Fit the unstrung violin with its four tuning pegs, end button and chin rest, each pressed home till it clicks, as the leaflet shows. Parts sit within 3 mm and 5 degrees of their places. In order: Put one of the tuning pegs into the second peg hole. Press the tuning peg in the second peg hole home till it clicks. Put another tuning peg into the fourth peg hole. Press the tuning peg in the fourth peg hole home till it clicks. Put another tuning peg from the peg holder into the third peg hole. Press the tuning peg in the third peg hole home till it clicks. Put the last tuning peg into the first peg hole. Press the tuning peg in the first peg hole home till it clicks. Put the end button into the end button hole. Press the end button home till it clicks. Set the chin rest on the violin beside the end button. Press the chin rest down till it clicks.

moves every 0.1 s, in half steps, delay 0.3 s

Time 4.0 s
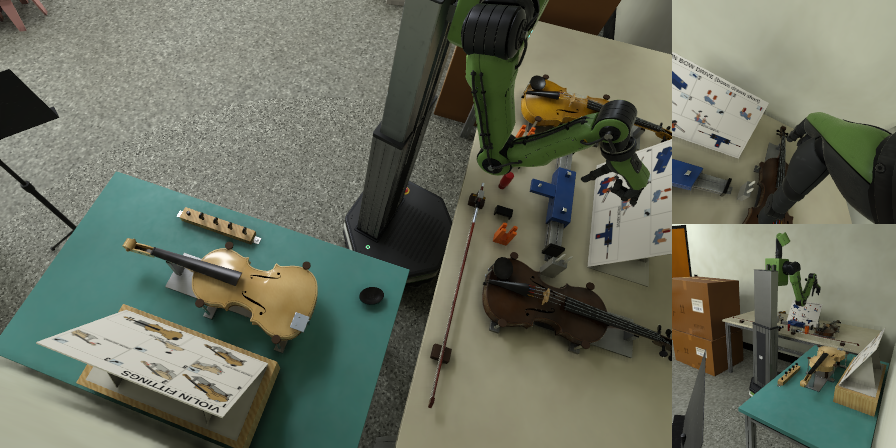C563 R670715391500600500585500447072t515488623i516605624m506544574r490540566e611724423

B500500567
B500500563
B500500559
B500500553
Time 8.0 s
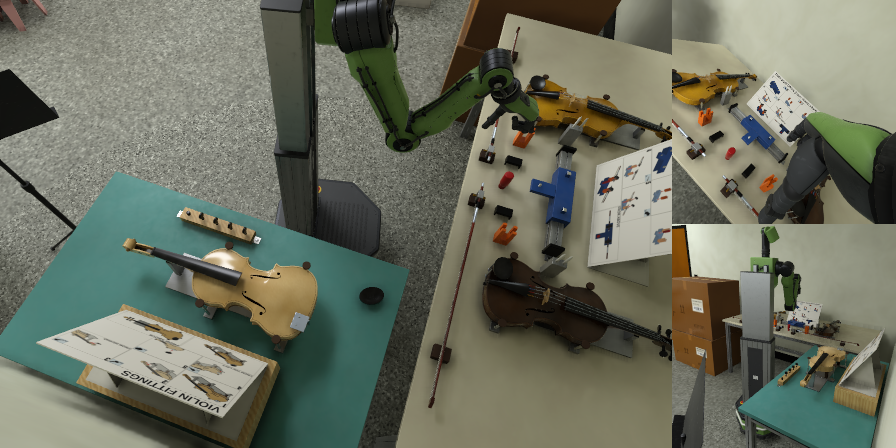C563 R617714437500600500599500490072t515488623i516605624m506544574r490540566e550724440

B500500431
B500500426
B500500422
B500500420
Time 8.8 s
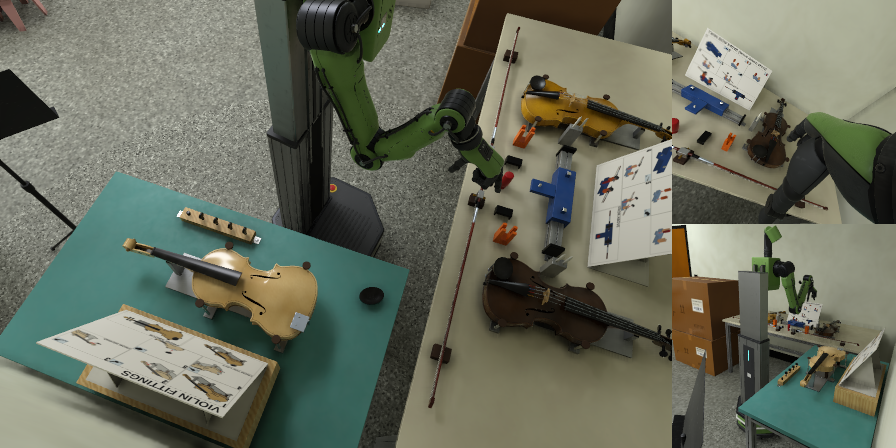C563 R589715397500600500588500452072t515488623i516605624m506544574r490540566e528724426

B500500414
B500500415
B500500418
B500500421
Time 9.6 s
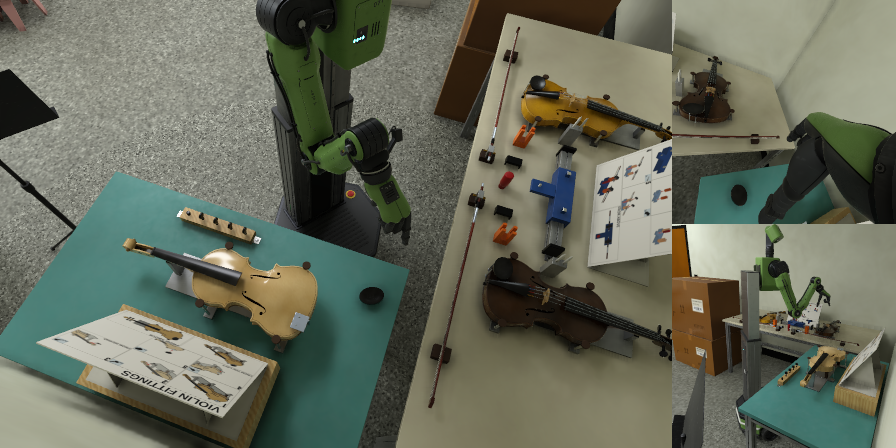C563 R532715366500600500552500415072t515488623i516605624m506544574r490540566e495724421

B500500445
B500500452
B500500458
R502500500 B500500465
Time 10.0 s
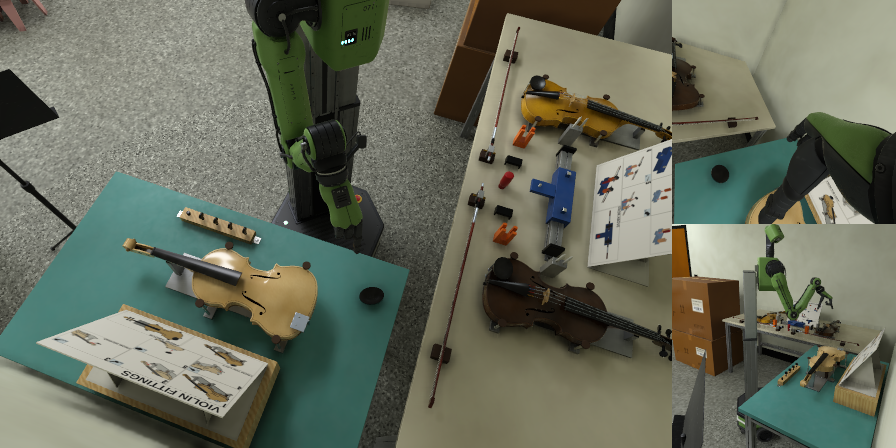C563 R511715363500600500537500407072t515488623i516605624m506544574r490540566e482724424

B500500473
B500500482
B500500489
R502500498
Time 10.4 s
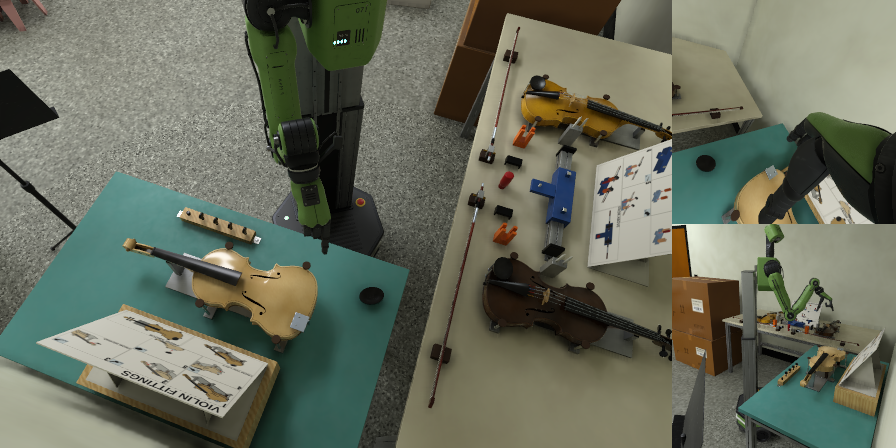C563 R493715364500600500524500403072t515488623i516605624m506544574r490540566e474724427

hold
hold
hold
hold
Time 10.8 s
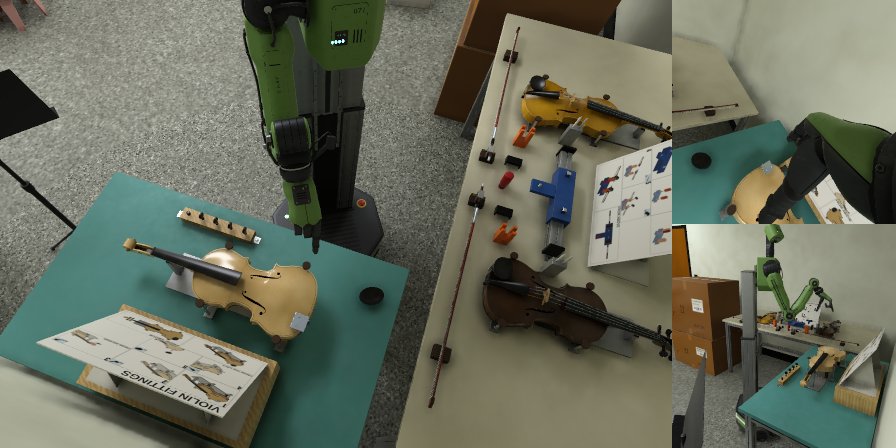C563 R490715364500600500521500402072t515488623i516605624m506544574r490540566e472724428

R500502500
R500512500e500512500
R500530500e500530500
R500544500e500544502
R500552500e499548508
R500550500e500546506
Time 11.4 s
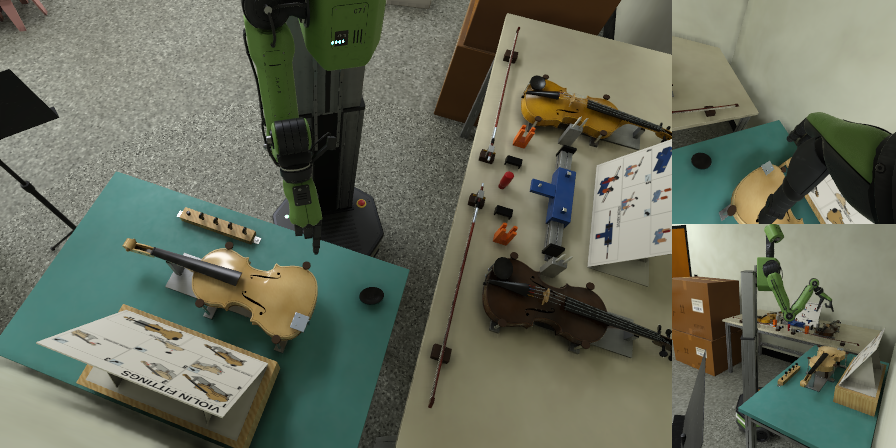C563 R490716364500600500521500402072t515488623i516605624m506544574r490540566e472725429

R500546500e500544502
R500542500e500542500
R500542500e500542500
R500538500e500542498
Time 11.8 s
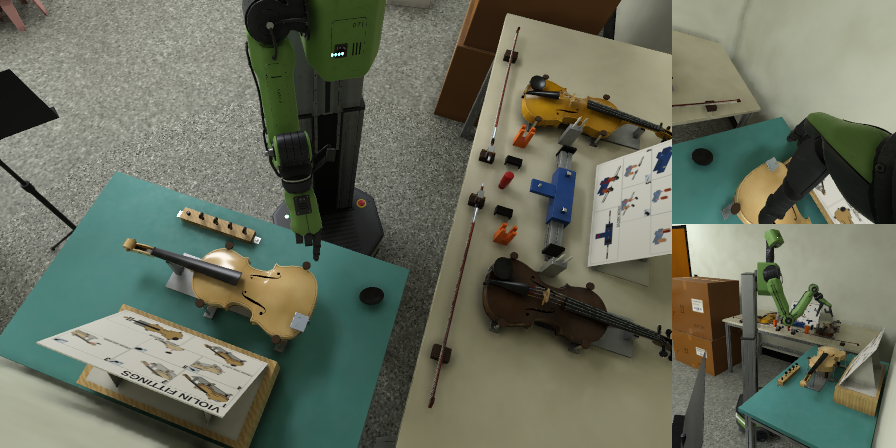C563 R490725364500600500521500402072t515488623i516605624m506544574r490540566e472735430

R500528500e503538488
R500514500e503522490
hold
hold
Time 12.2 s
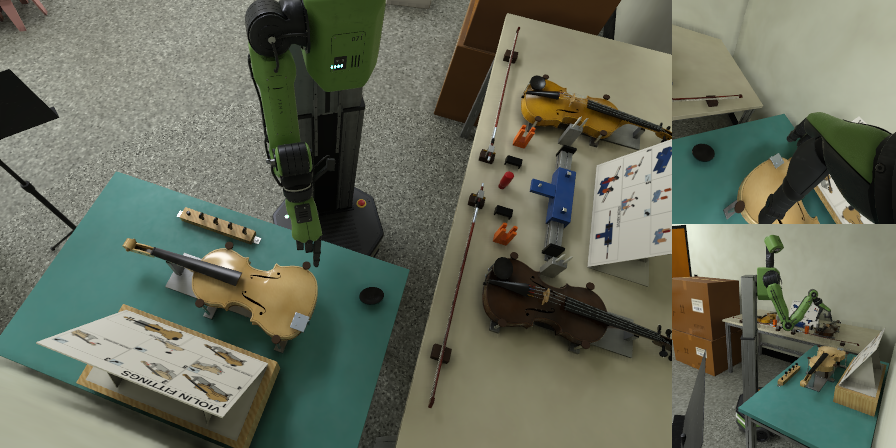C563 R490735364500600500521500402072t515488623i516605624m506544574r490540566e472744430

hold
hold
R487520511496496506500t500503501i500497501
R474540524489492511500t500511501i499489501
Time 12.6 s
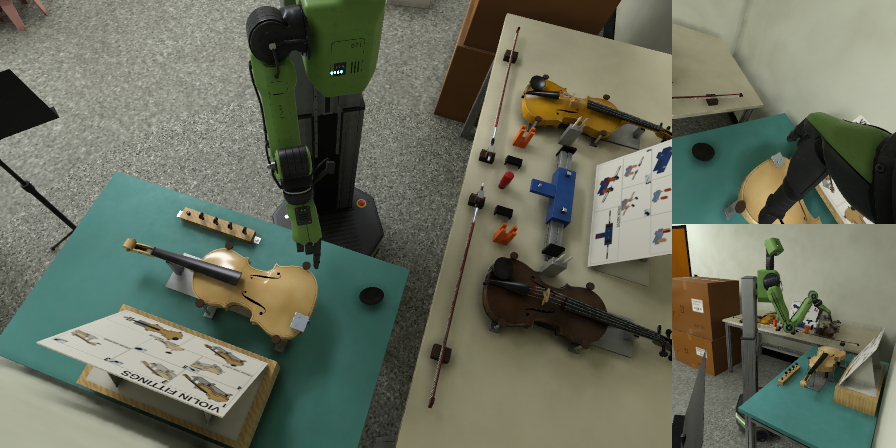C563 R490737363500600500521500402072t515488623i516605624m506544574r490540566e472746428

R459556539483488517500t500511501i499489501
R452566548480486521500t500512500i500487500
R450572552480484523500t500511500i500488500
R450572552480484523500t500513500i500487500
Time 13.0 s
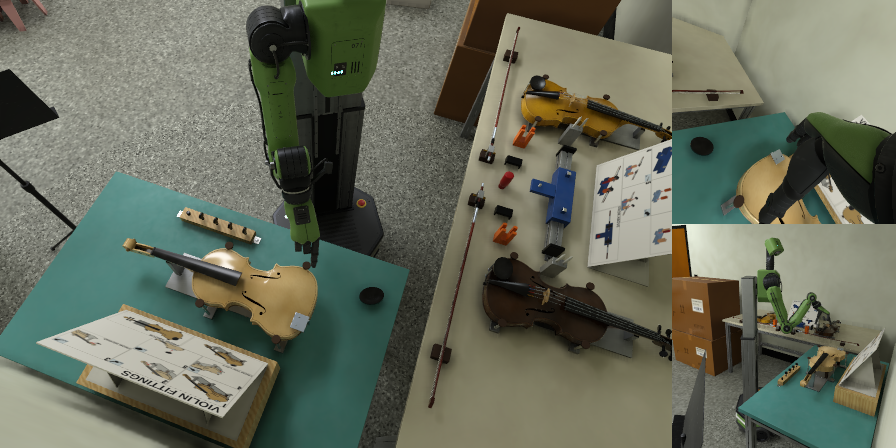C563 R488741366496600496524498403066t515491624i515601625m506544574r490540566e469749435

R450566548480482521500t500514500i500487500
R452562546483482519500t500512500i500488500
R453560542485480517500t500510500i500488500
R453558540487478515500t500509500i500488500
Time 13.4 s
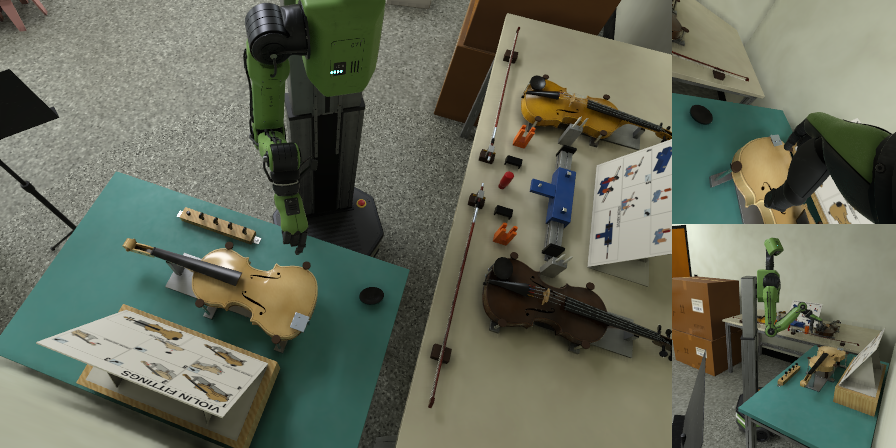C563 R477755375482597481536488407042t515507624i515584625m506544574r490540566e454753462

R451556538487476513500t500509500i500495500
R449554536489474511500t500508500i500495500
R447554534491470511500t500507498i501491498m500500499r500500499
R446552530493468510500t500501500i500497500m501500500
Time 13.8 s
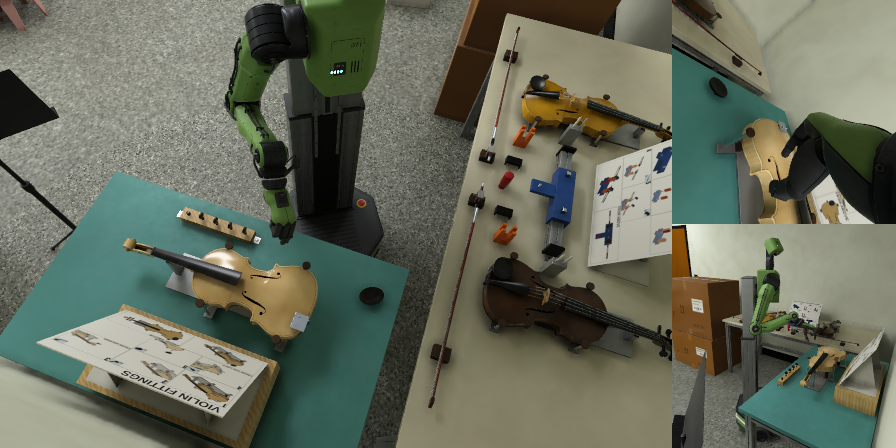C563 R466767384474591467551484415022t515520624i515570625m506544574r490540566e434744483

R444552530495466508500t501508498i501492498m500500499
R442548530498464506500t502518494i503484494m500500497r500500497
R438546529500464506500t500502500i500498500m500500501r500500501
R434544529500464506500t499494502i498508502r500500501
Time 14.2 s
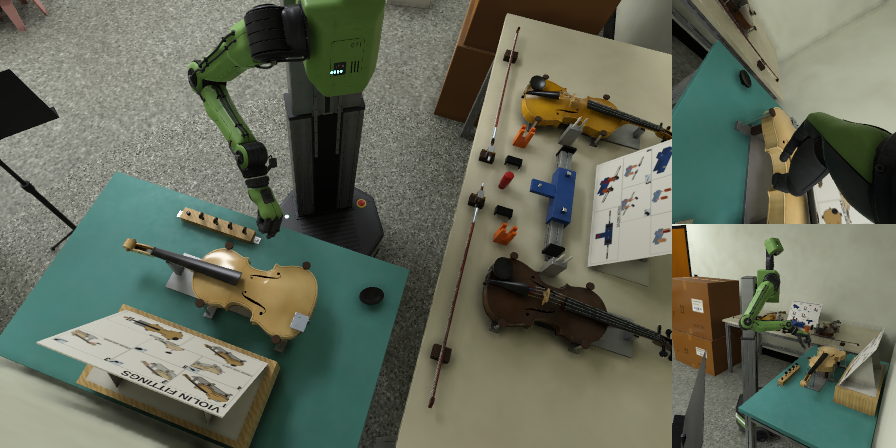C563 R455779391475586455569483429009t515529623i516562624m506543574r490540566e411727489

R429542533500464506500m500500502
R423536536498466504500
R419532542498468504500
R416528548498470506500
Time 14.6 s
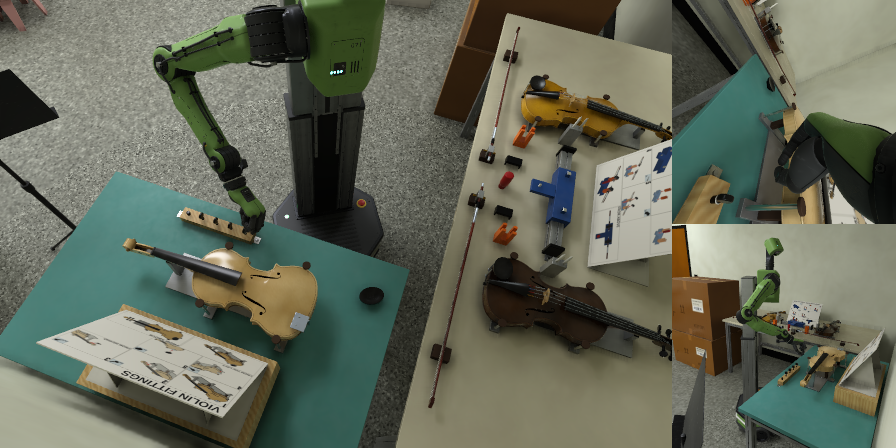C563 R442789397484584449585486450002t516534623i516558624m507543574r490540566e395710483

R422524548498474506500
R432518545498480506500
R447512536498488506500
R464508527498492506500
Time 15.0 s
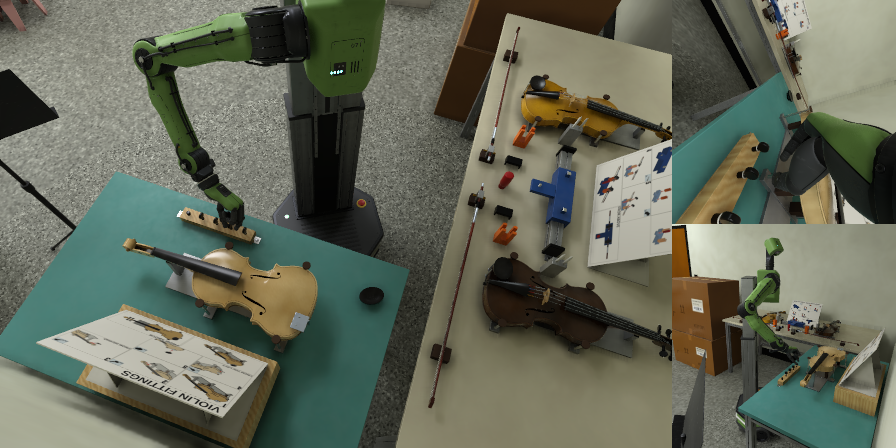C563 R425796405494583445595489472010t515529624i515564625m506544574r490540566e388700478

R481504515
hold
R500500500
hold
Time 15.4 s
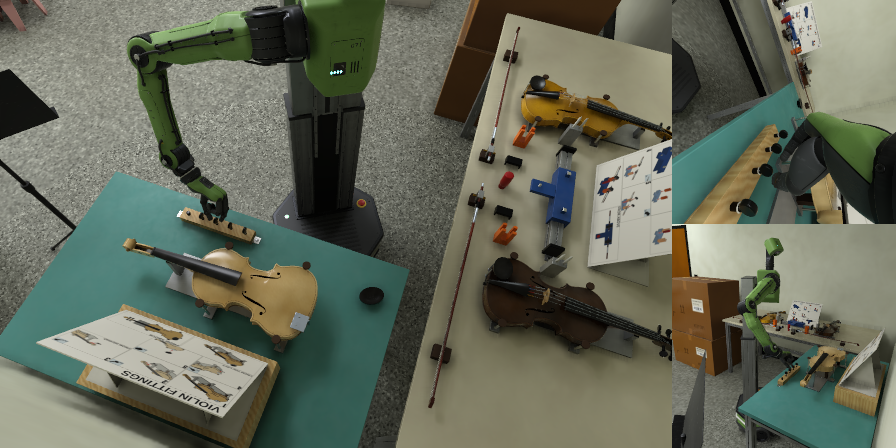C563 R413799413497582443598492483010t515529624i515564625m506544574r490540566e387697477

hold
R502506500500506500500t500502500
R502512500500512500500t501507499i501496499m500500499r500500499
R502516500500516500500t500502500i500501500m499500500r501500500
R500518500500516500500t500504499i500496499m500500499r500500499
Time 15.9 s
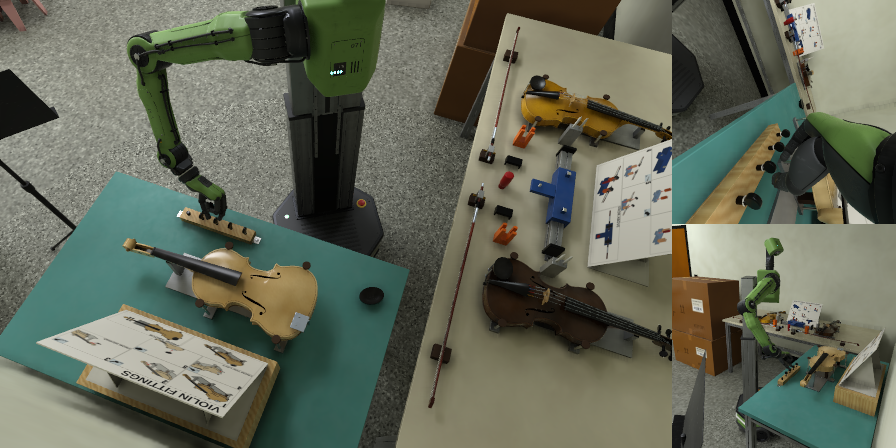C563 R412799414497582442598492484010t515529624i515564625m506544574r490540566e387697477

R500516500500514502500t499499501i499500501m500500501r500500501
R502512500500510502500t500501500i500499500m501500500
R502508500500506500500t501506499i501496499m500500498r500500499
Rt500499500i500500501m499500500r500500501
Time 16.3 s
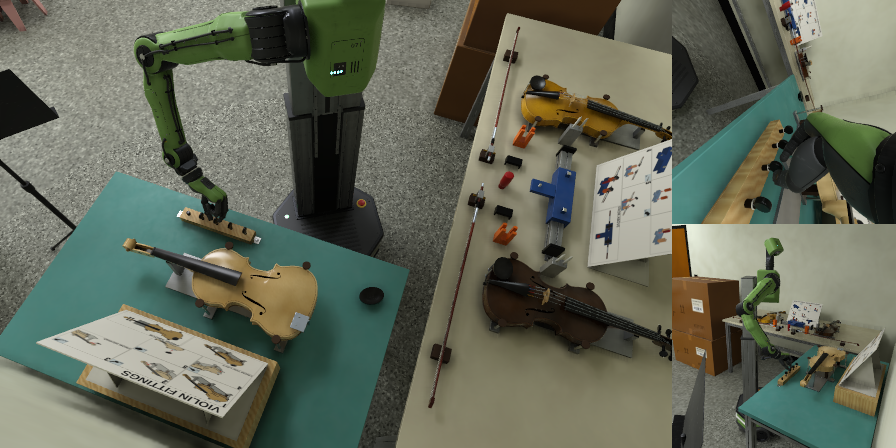C563 R412802414491582443596492474006t515533624i516563625m506544574r490540566e389701481

R500500500i500501501m499500501r500500501
Rt499501501i499500501r500500501
Ri501495500
Rt500505500i500494500
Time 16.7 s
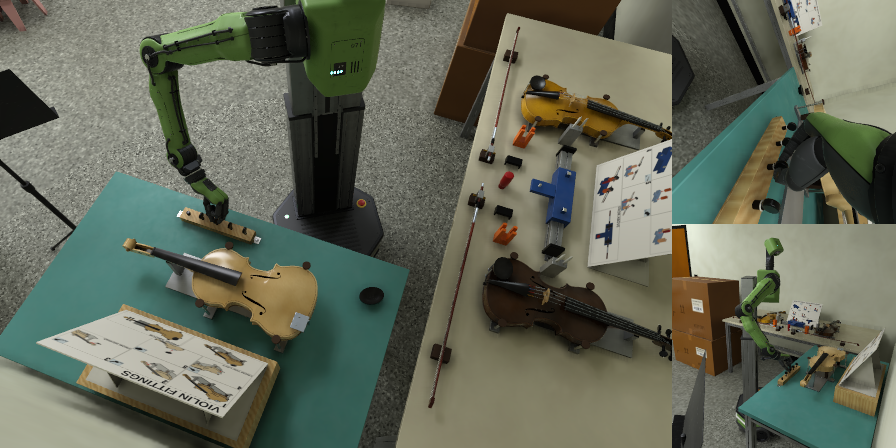C563 R412804414488582444595492469001t516536624i516560624m506544573r490540565e391703483

Rt500505500i500494500
Rt500505500i500494500
Rt500502499i500496499
Rt501506497i501492496m500500498r500500498
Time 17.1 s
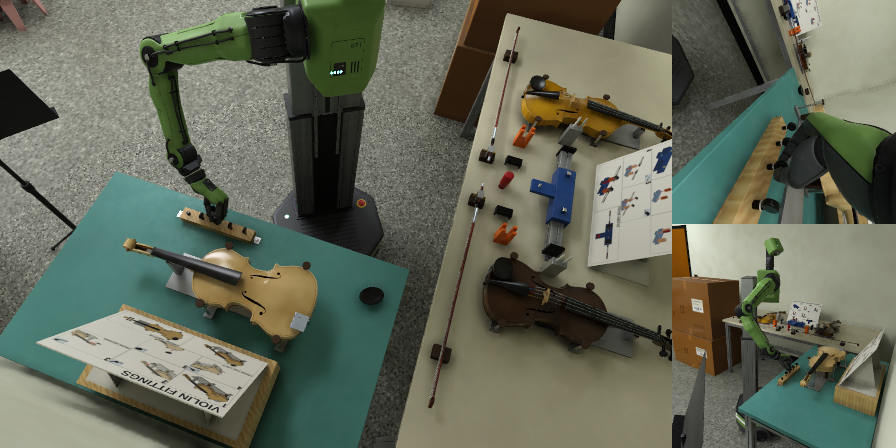C563 R412804414488582444595492469000t515536625i516558626m506544574r490540567e391703483

Rt502510496i502488495m501500497r500500497
Rt502513495i502490495r500500497
Rt502514496i502489496m500500497r500500497
Rm500500497r500500497
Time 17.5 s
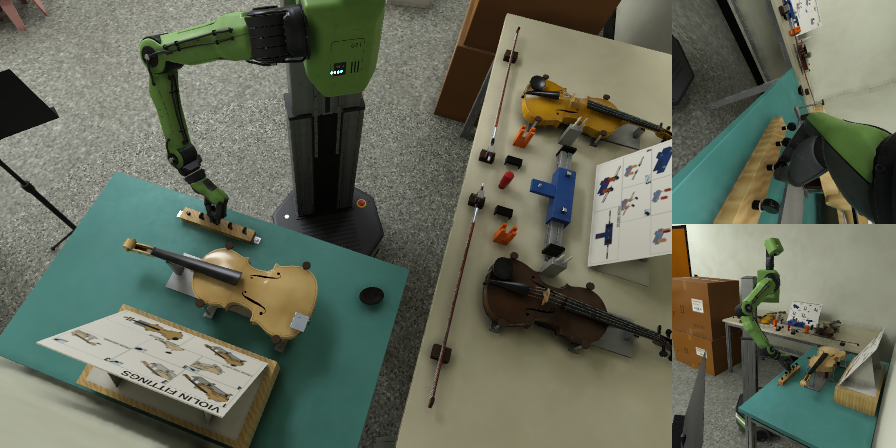C563 R412804414488582444595492469000t515537625i516555626m506544574r490540566e391703483

Rt501512497m500500497r500500497
Ri502487495m500500497r500500497
R500498500500498500500
R500488500500490500500t502511496m500500497r500501497
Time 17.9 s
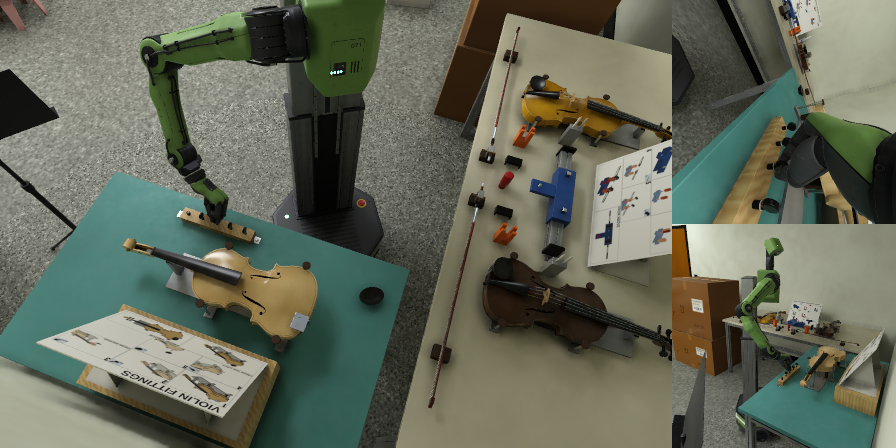C563 R412804414488582444595492469000t515539624i516555626m506544571r490540563e391703483

R498476500500480500500
R496466500500472500500m500500497r500501498
R492464495498466502500
R485470489491466507500i502488496m500501497r500501499
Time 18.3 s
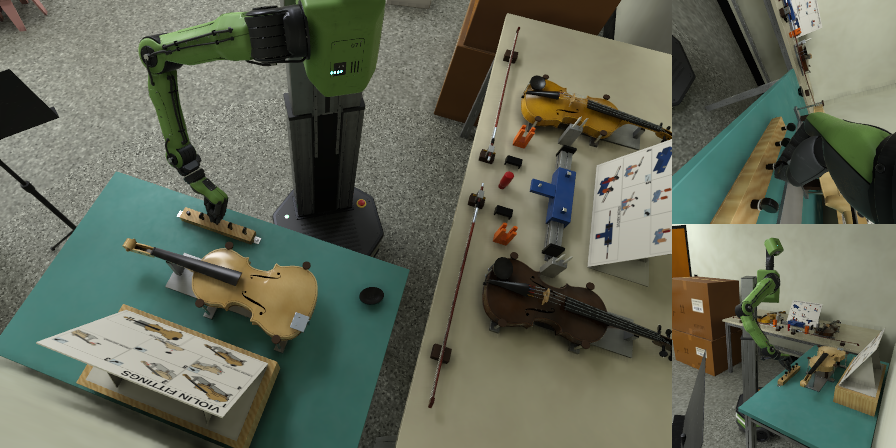C563 R412803414490582443596492472000t515538625i516555626m506544567r490541559e390702482

R475478482485468515500
R467486479481472519500
R464492479476476520500
R461494481474480522500
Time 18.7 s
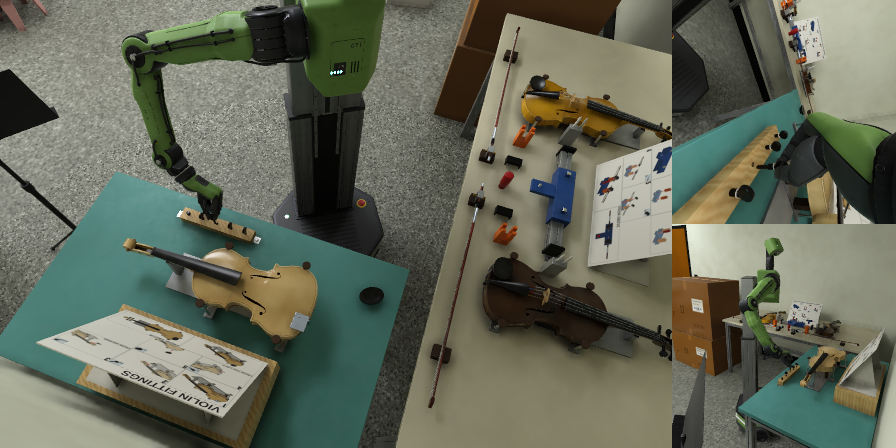C563 R411796413501580440600494494000t515538624i516555626m506544564r490542557e385694473

R461496483474480522500
R461498483474482522500
R461498483474482524500
R463496485474482524500
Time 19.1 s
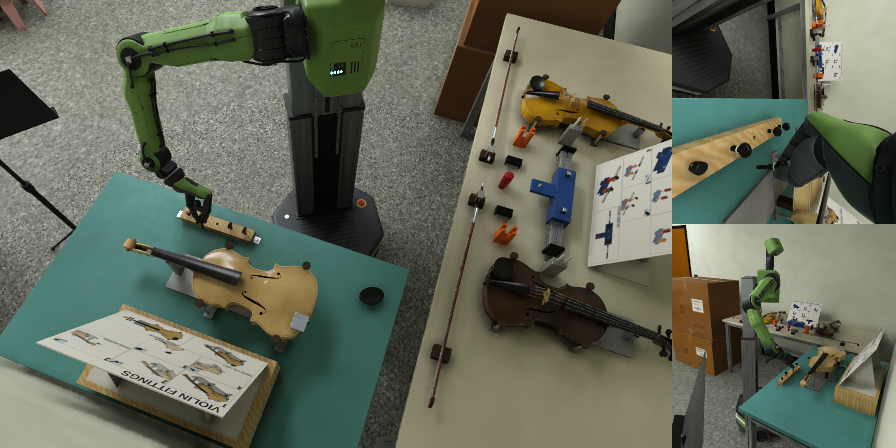C563 R403794408502570428599510513000t515538624i516555626m506545563r490542556e384692470

R463496487474484524500
R465498489474484526500
R467498489474484526500
R468500494474486526500
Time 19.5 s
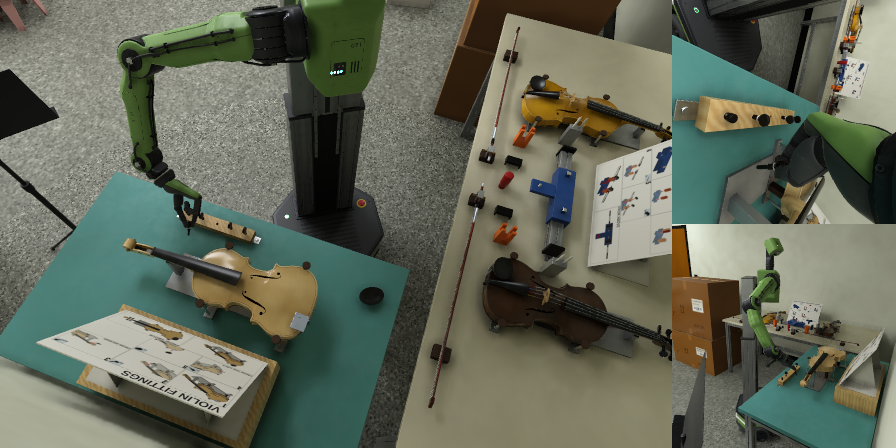C563 R395792404503555417593529523000t515538624i516555626m506545563r490542556e384693469

R472502498474486526500
R476502500474486526500
R478504502474488526500
R478504502474488526500
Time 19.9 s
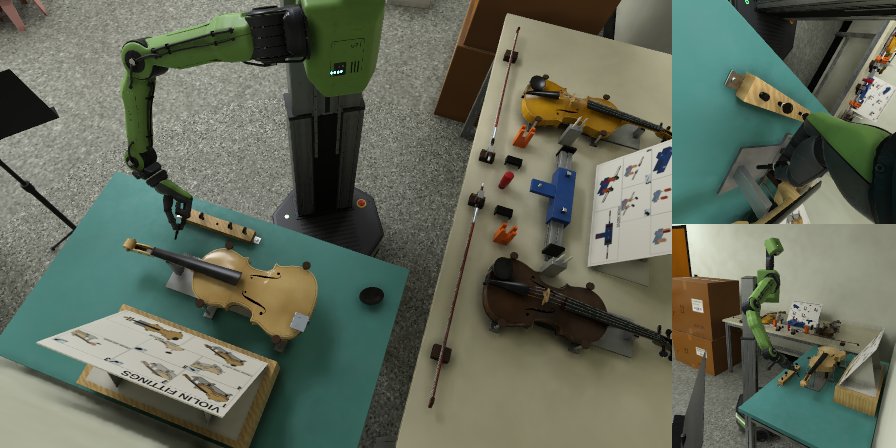C563 R389791401505541409584547526000t515538624i516555626m506545563r490542556e386696471

R480504502474488526500
R482504503476488528500
R484504503476488528500
R484504503476488528500
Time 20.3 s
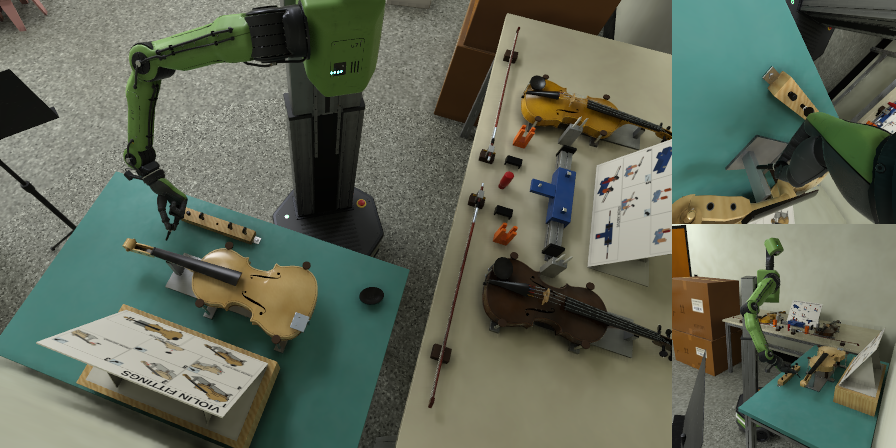C563 R383791401509522403569569522000t515538624i516555626m506545563r490542556e388701474

R484504503476488528500
R486502499478488530500
R484500495478488530500
R485500489482490531500
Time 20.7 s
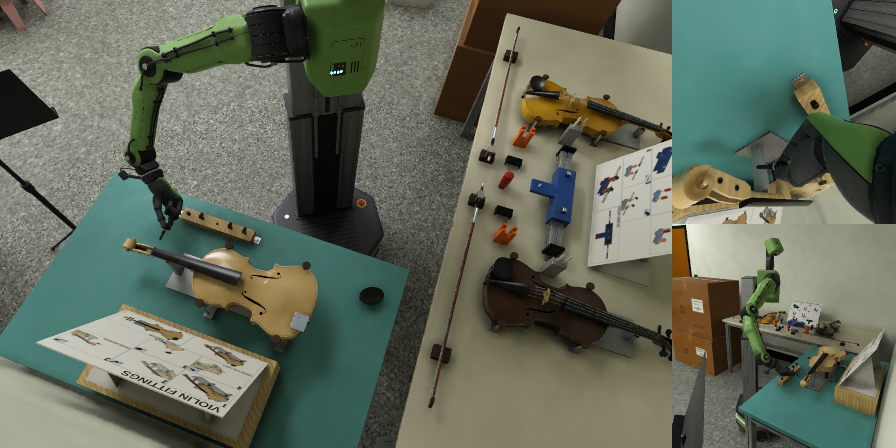C563 R380792402515508401554583515000t515538624i516555626m506545563r490542556e391706476

R485500485488492529500
R487498481494496524500
R490498479501498516500
R495498486501500508500
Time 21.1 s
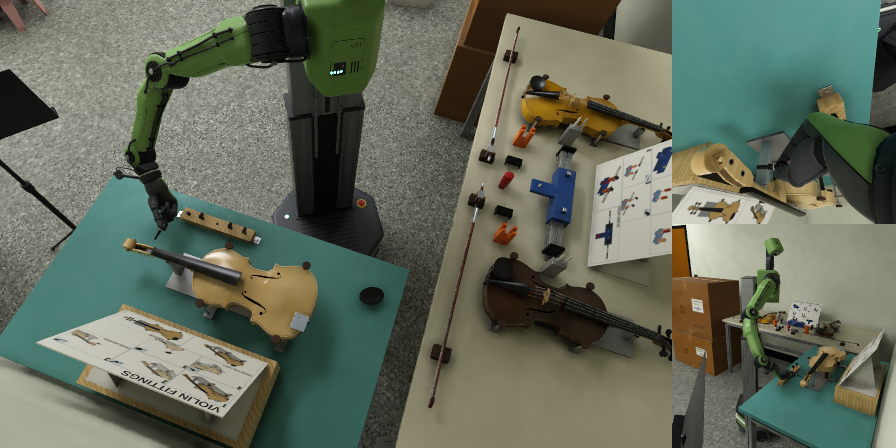C563 R376791401524495403531595503000t515538624i516555626m506545563r490542556e393711475

hold
hold
hold
hold
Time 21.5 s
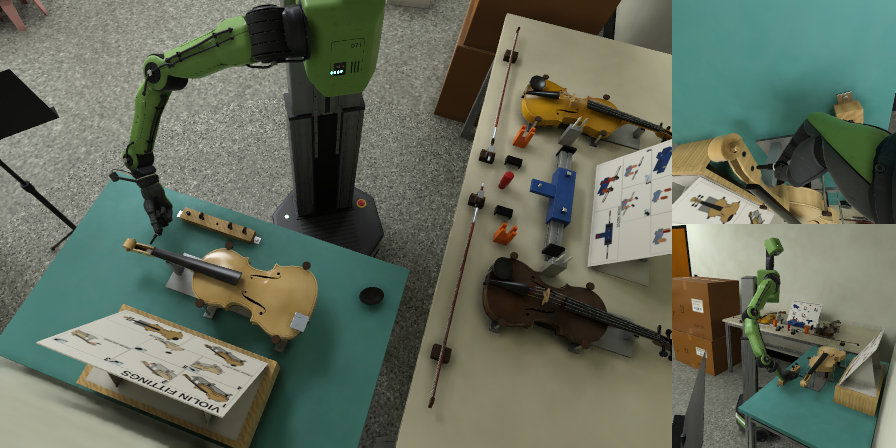C563 R375791397528496404519598502000t515538624i516555626m506545563r490542556e392710474

R500498496500500502500
R501498492
R499498490502500504500
R499498492502500506500
R496498494502500506500
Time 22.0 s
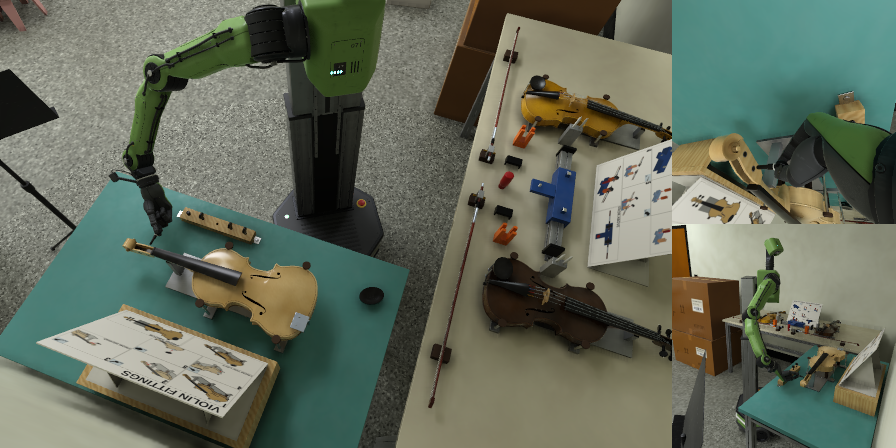C563 R374791397528496404518598501000t515538624i516555626m506545563r490542556e393711474

R496498494502500504500
R499498492502500504500
R498500494502500504500
R500500496
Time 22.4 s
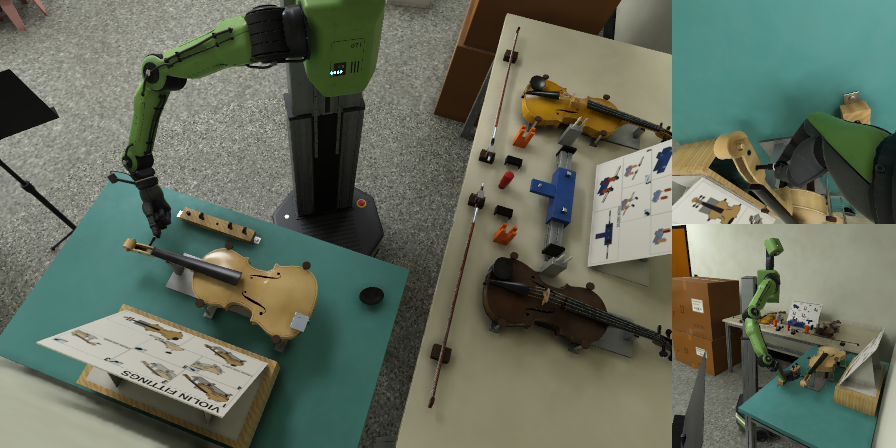C563 R374791395528498404515599502000t515538624i516555626m506545563r490542556e392710473

hold
hold
hold
R498500496502500504500
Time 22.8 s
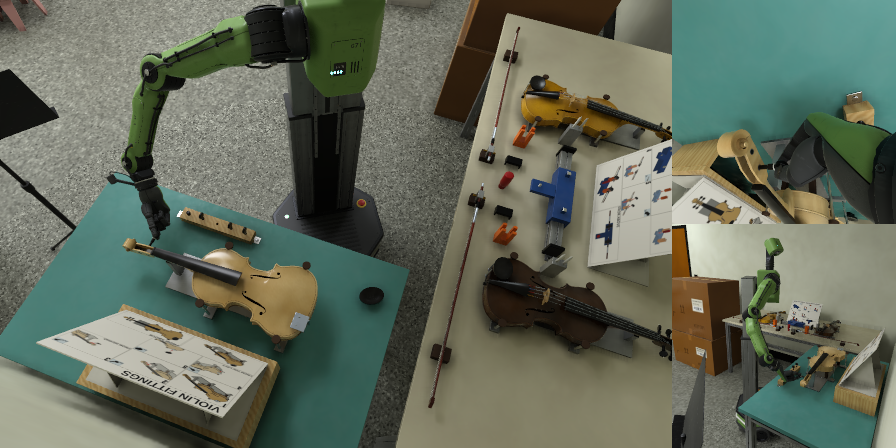C563 R374791394528500404513599503000t515538624i516555626m506545563r490542556e391709472

R497498490503500508500
R495498488503500510500
R495498484503500510500t504511496r500501499
R495498482503500510500
R495498484503500508500
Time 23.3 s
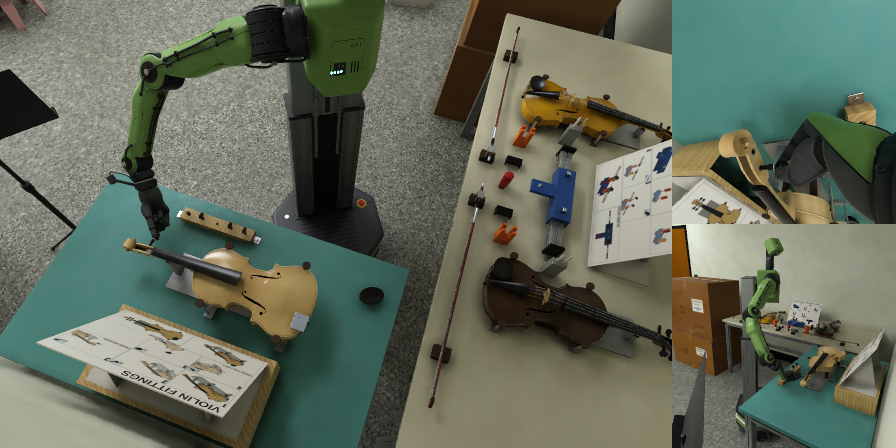C563 R373791393528501404510599504000t514539624i516555626m506545563r490542556e391708472

R497498490
Rt503509498i501491497
R500498494t501503499i500497499
R500500496500500498500t500499500i500501500
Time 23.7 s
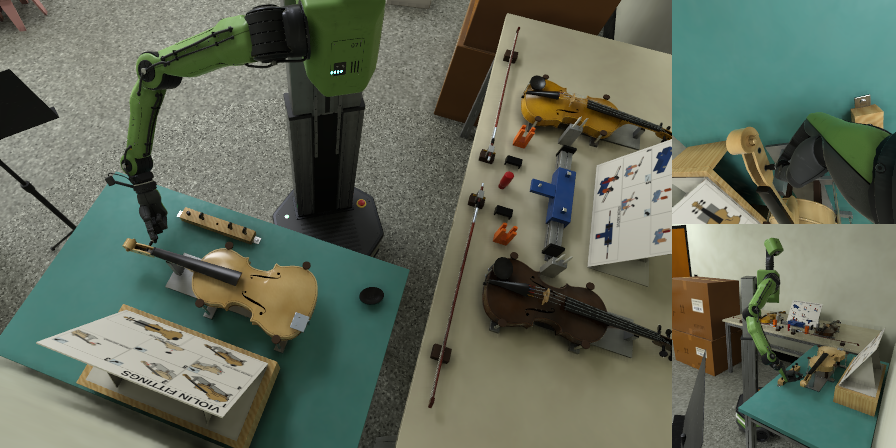C563 R372791391527505404504600506000t514539624i516555626m506545563r490543556e390706471

Rt501498500i500502500
R500498500498500498500t501497500i500503500
R503500514495500490500t501496500i500504500
R506502531492500479500t501491500i499509499m500499505r500498504
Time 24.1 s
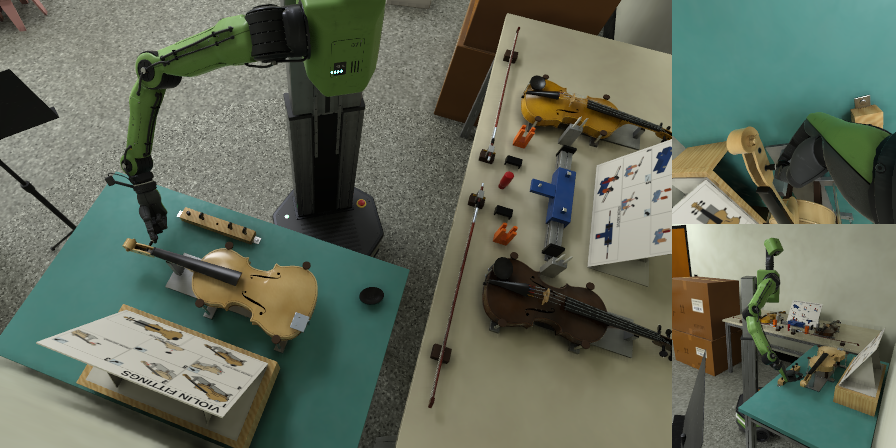C563 R372791391527506404503600507000t514537624i516556626m506545563r490543556e390706471

R507498537490500473500t501494500i499507499m500499504r500497506
R506490533490500471500m500499508r500497507
R502484520490500473500t500499500m500500504r500499506
R500480506492500479500m500501504r500500504
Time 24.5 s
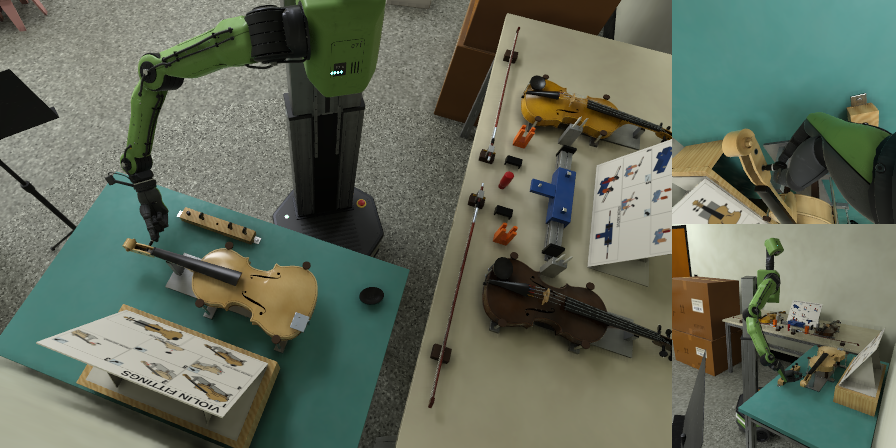C563 R373791392528502404509599505003t514534624i516559626m506545563r490543556e391708472

R499486492i500499500m500500502r500500503
R497492488500500502500m500500502
R497496488m500500502r500500501
R495496488m500500502
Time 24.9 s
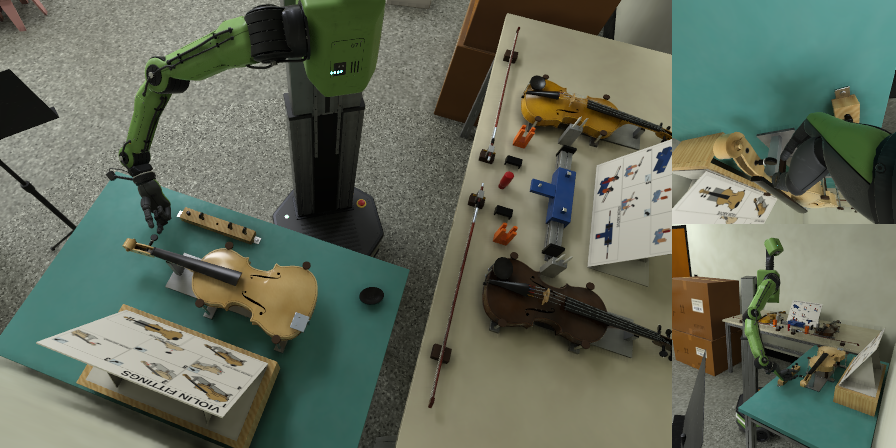C563 R373788398527489404530595497011t515529624i515566625m507544570r490540564e393712473

R493496483502502502500
R494496479m499500502
R494496477500502502500
R492496477i501496500
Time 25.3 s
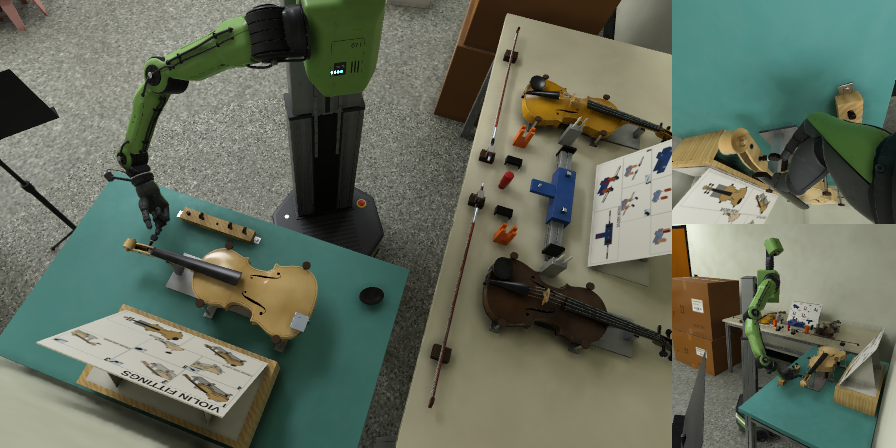C563 R373786397527489404529596497012t515528624i515567625m507544573r490540566e393711472

R490496475498504502500i501495500
R492498475500504500500i501494500
R492498477500504502500i501492499
R492498475498504502500i502491499
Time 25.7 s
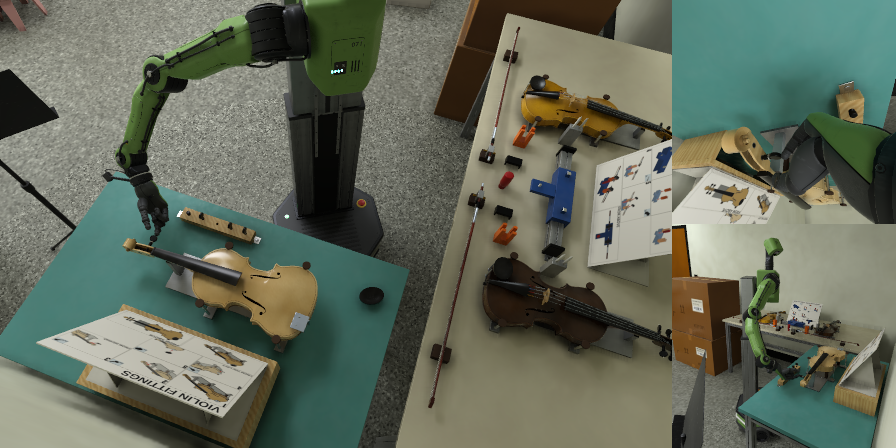C563 R372786395526491404529596498013t515528624i514569626m506544574r490540566e392711471

Ri502490498
Ri502489498
R499504488498500504500i502488498
R504506498496498504500i502488497
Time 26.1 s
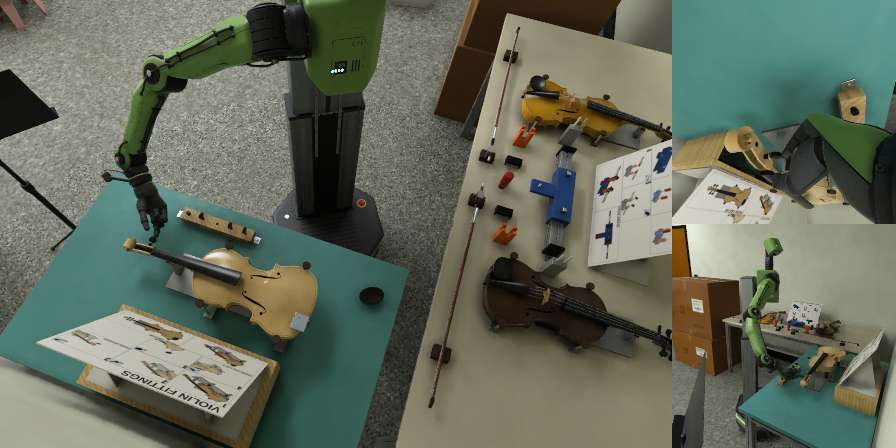C563 R372785395525491403529596499014t515528624i514570626m506544574r490540566e392710471

R505508508496496502500i502488497
R505504514496498500500
R503502514i501498500
R501500508i499506502
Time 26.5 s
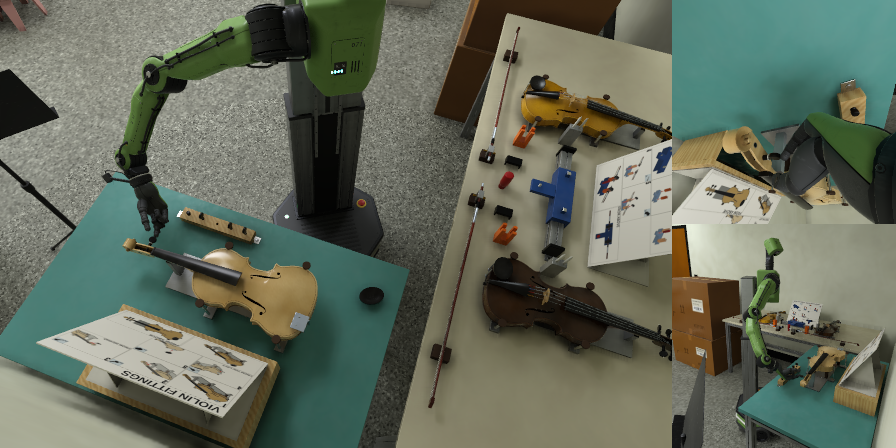C563 R372786395526491404529596499011t515528624i515565626m506544574r490540566e392711471

Ri499508502
hold
R502500500500502498500
R503498508505502492500
